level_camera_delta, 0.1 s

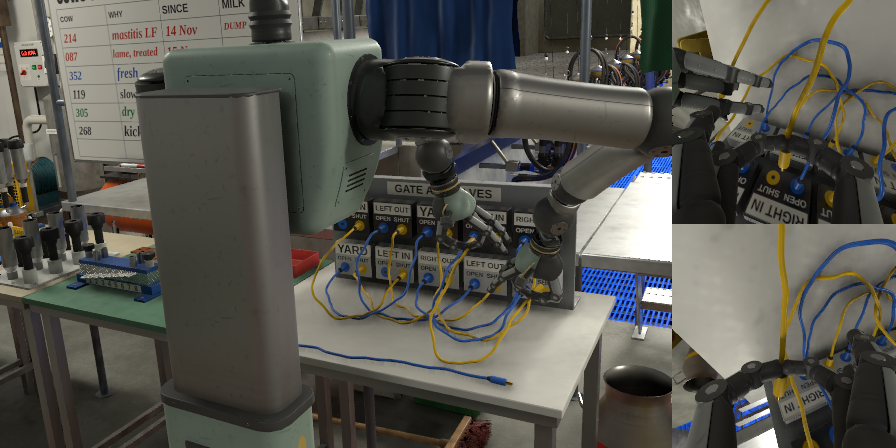R 378 567 1379, -6 88 46, -80 -32 51, 0, tips 0 -10 128, 23 77 146, 0 5 130, -23 78 145. L 265 475 1450, 33 93 13, -87 25 43, 0, tips 0 12 130, 23 -78 145, 0 -4 133, -23 -78 145. Base. Camera 668, -2 27 96, 100 6 0

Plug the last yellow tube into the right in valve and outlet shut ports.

R514532532501497500500t500522482i500500500m500467467r500500500 L526518529500503499500t500476479i500500500m500535462r500500500 B500500500
